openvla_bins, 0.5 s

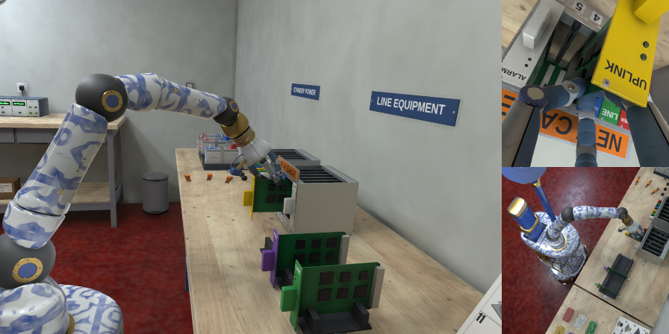R 74 39 1029, 57 75 35, -23 -27 94, 0, tips 0 -6 145, 5 5 145, -4 5 145. Base. Camera 432, 5 -97 -25

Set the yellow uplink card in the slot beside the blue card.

129 128 128 128 128 128 28 128 109 147 148 141 157 107 140 158 128 128 128
